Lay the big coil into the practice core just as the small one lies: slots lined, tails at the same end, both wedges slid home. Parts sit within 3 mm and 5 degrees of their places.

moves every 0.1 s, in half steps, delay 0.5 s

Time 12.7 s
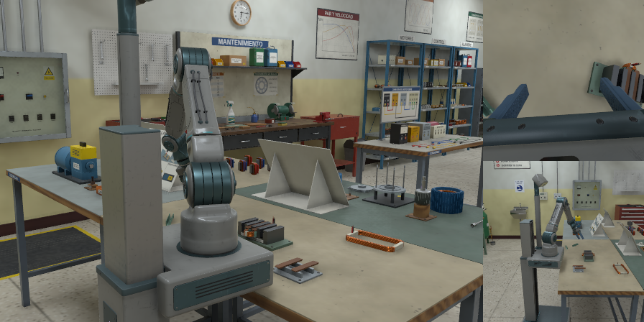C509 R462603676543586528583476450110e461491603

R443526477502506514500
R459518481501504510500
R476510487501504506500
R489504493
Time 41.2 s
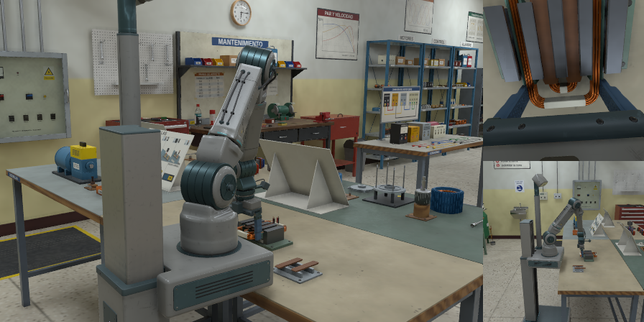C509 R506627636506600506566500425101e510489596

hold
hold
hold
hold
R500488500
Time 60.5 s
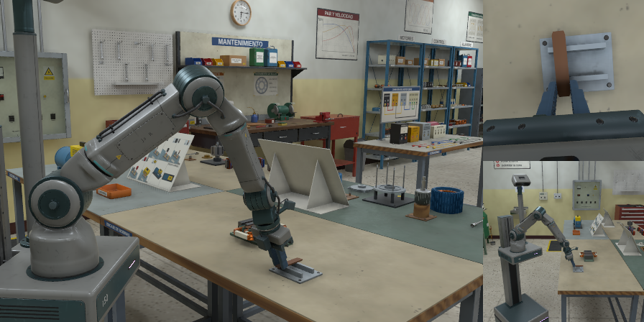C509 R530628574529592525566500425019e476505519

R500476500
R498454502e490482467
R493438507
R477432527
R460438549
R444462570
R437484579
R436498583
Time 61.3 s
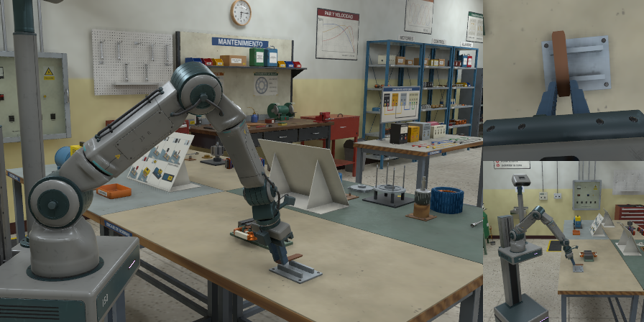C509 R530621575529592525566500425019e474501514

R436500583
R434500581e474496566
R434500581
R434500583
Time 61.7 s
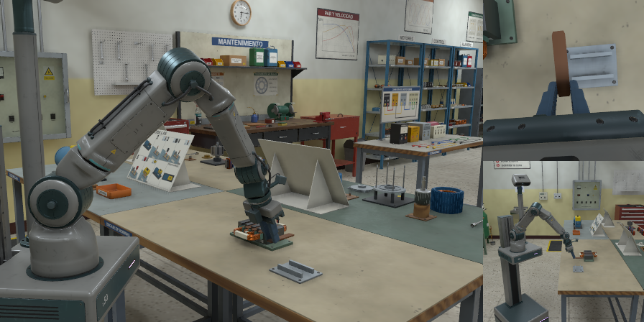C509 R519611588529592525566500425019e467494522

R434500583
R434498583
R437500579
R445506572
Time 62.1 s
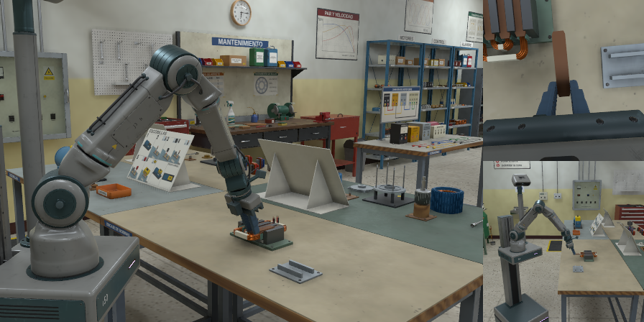C509 R507611603529592525566500425019e461493537

R453510558
R470514536
R484516516
R495512505
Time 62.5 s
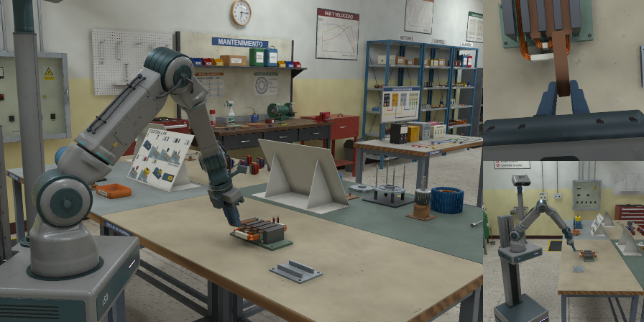C509 R492611623529592526566500425019e455494549

R500504502
hold
hold
R500508500
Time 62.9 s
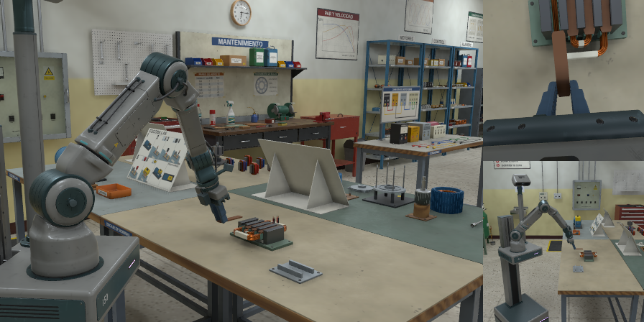C509 R485613631529592525566500425019e452497557

R500518500500502500500
R500530502e504516516
R502534504502502500500e505520520
R509524505
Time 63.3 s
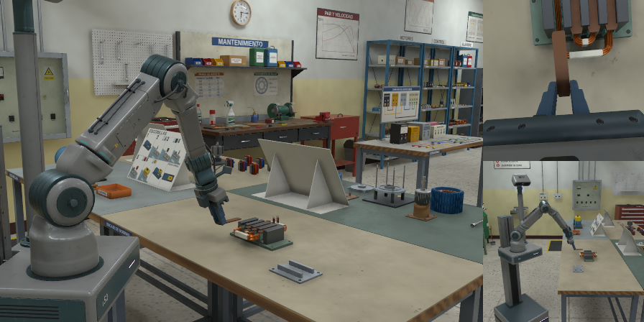C509 R485614632529592526566500425019e452497557

R511510509
R511502509
R511500509
R509500509
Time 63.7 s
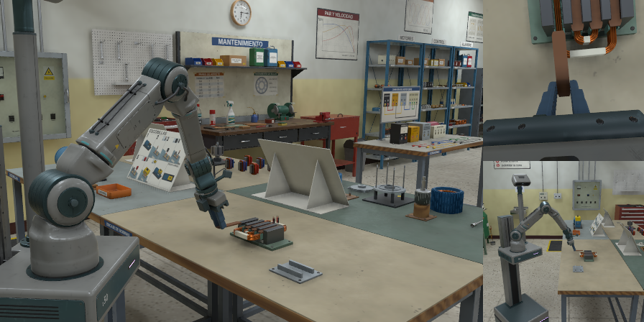C509 R486621632529592526565501424019e453500560

R509500509
R514500512
R520500516
R525500521
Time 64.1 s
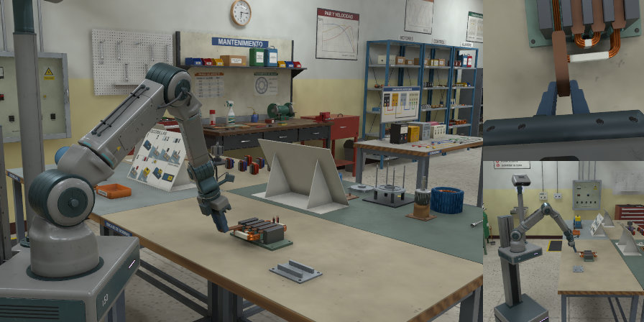C509 R488621634529592526565501424019e454503561

R530498526
R532500528
R532500528
R525500523
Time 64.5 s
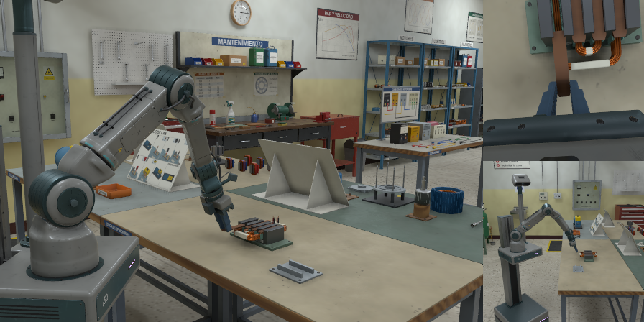C509 R491621637529592526565501424019e457505562

R518498516
R511498509
hold
hold
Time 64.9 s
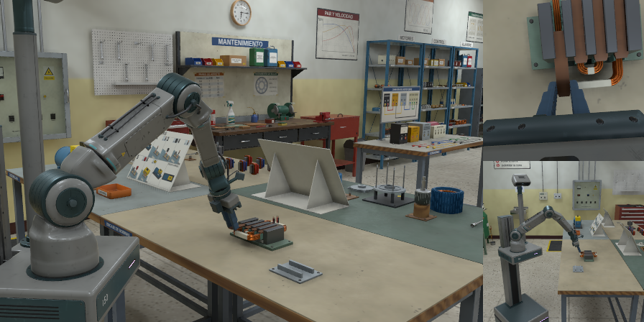C509 R497621642529592526565501424019e461510563

hold
R500500498500500500510
R500500500500500500506
hold
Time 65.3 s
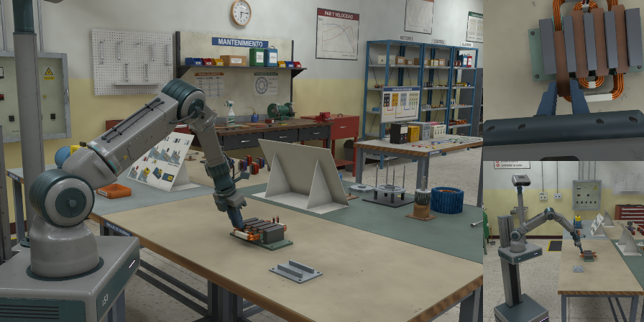C509 R500621645529592526565501424019e463513563

hold
R496500497497500504500
R491500493489500511500
R489498489482500518500
R484498486477498525500
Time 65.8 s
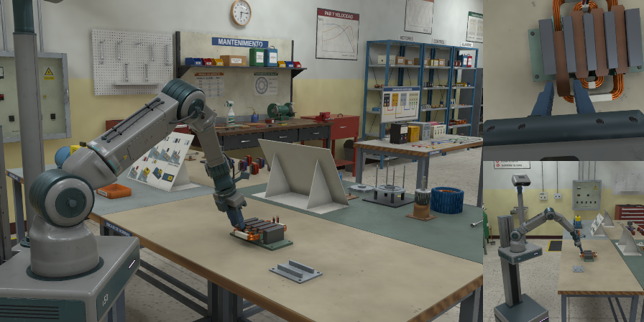C509 R500621645529592526565501424025e462513563

R482500482475498527500
R482500484476498529500
R484500488481498523483
R489504493490500513500
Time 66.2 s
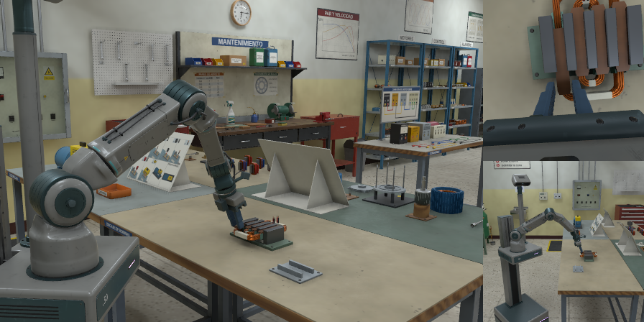C509 R499621644524595521565500424025e466515562

R498504500
R511502511
R520502518
R525502521
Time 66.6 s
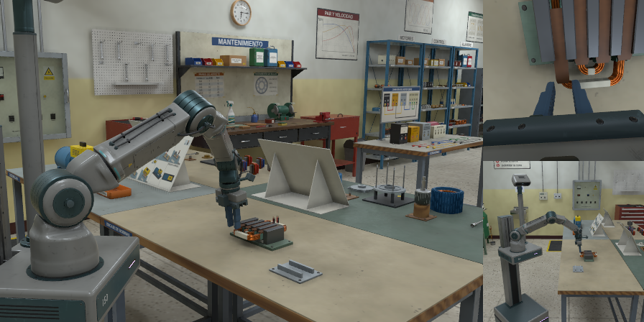C509 R495621640505600505566500425025e470523562

R522500517
R516500512
R507498507
R502498504
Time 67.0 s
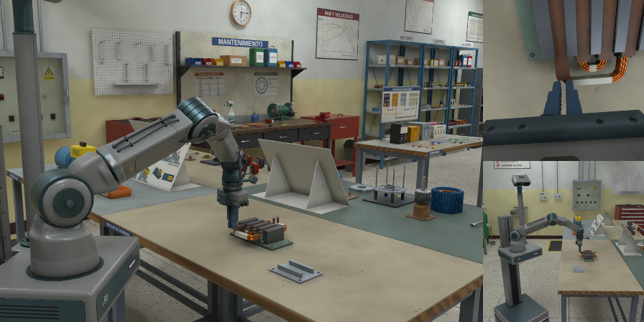C509 R496622641501600502566501425006e471527564

hold
hold
hold
hold
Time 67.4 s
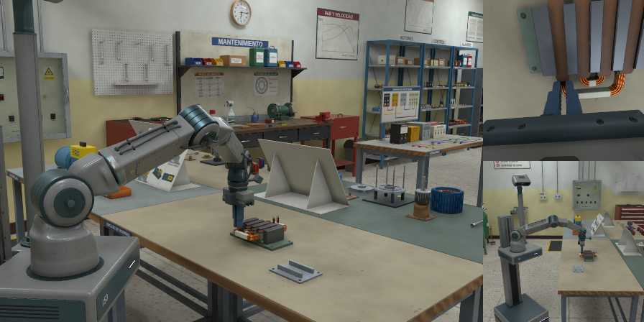C509 R500622644501600502566500425006e471531567

R498490498
R495478495500500500509
R488456487502500498500
R483440480505500493527e494438467
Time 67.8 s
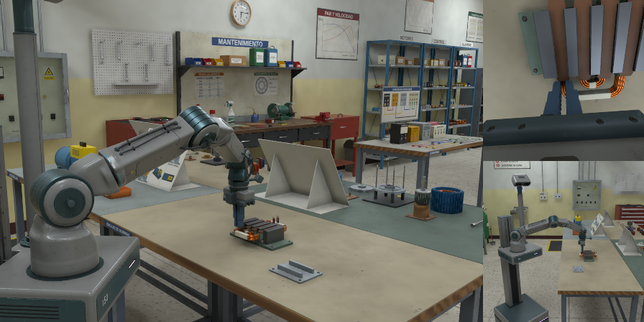C509 R500622645502600502566500425006e471531567

R478434471511500489500e488418451
R475438463514500484528e479406442
R473448461516500482500
R473458461518500480528
R475466461518500480500
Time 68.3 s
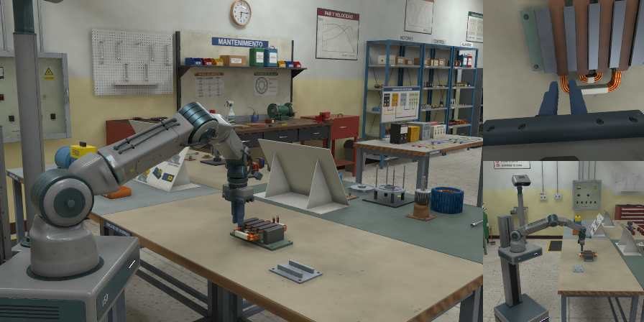C509 R498616643503600503566500425029e470523563

R477466463516500482511
R482472470512500486500
R489482479509500491500
R493492491
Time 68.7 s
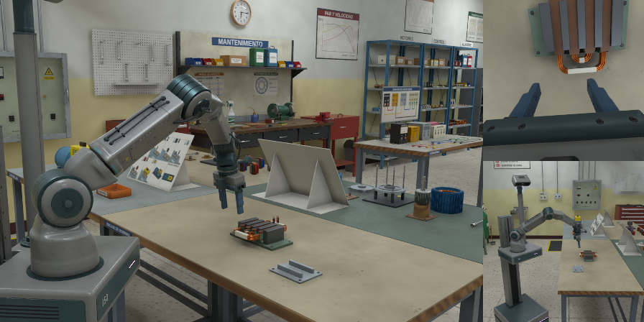C509 R492603635517597515566500425099e463503551

hold
hold
hold
R500500500500500498500
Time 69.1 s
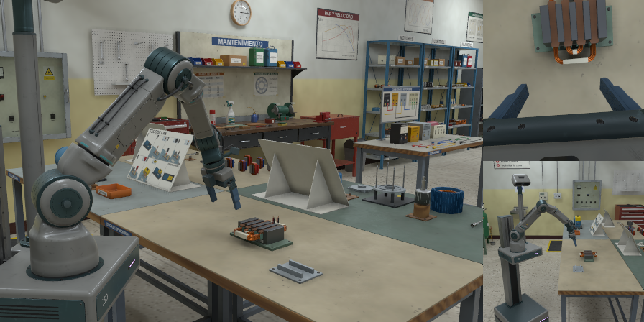C509 R488597629527593525566500425110e454492545

hold
hold
hold
hold
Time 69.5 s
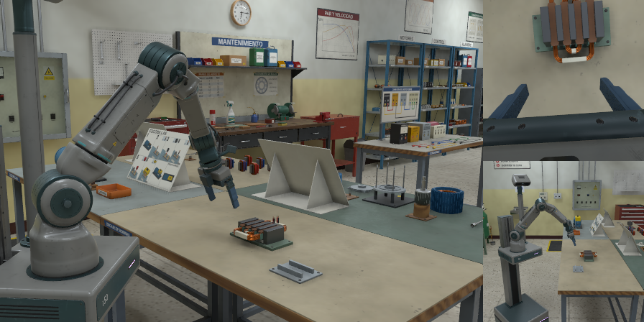C509 R488597629528593525566500425110e453491545

hold
hold
hold
hold
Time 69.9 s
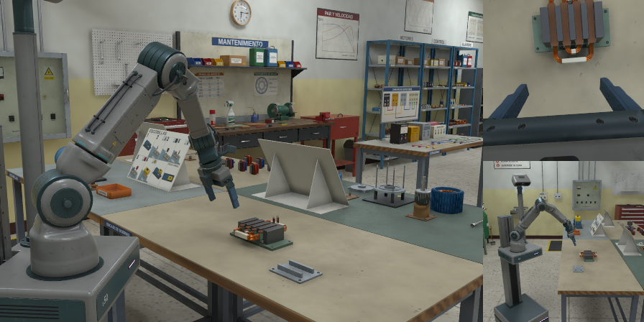C509 R488597629528593525566500425110e453491545

hold
hold
hold
hold
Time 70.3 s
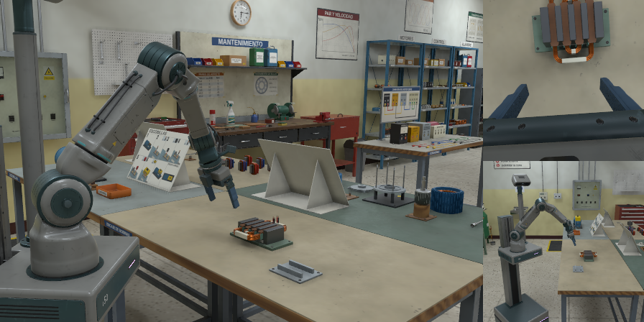C509 R488597629528593525566500425110e453491545

hold
hold
hold
hold
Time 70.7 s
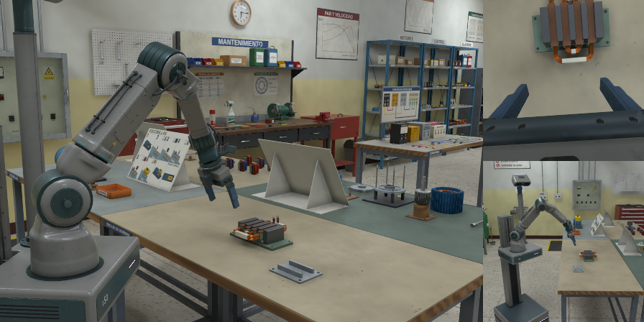C509 R488597629528593525566500425110e453491545

done
